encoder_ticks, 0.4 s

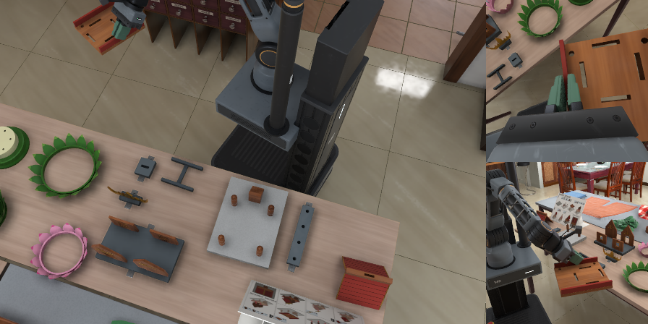R joints -17 16 103 54 48 87, 507 255 1006, 17 68 -71, 97 -24 1, 7. Torso joints 421. Base. Camera -378 861 2065, 24 -37 -90, -84 -55 0
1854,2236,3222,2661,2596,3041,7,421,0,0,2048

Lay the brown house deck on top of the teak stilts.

1854,2236,3221,2661,2600,3037,0,421,12,1,2120
